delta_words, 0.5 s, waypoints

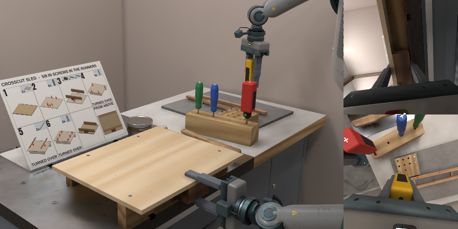R 315 443 1688, -2 100 -1, -37 0 93, 42. L 57 582 1102, -73 0 68, 0 100 0, 60. Base. Camera 624, 0 32 95, 100 -1 0

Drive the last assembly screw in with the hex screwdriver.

R down 2 ccw 3 close 10 L right 0 tipaway 0 close 40 B500500500
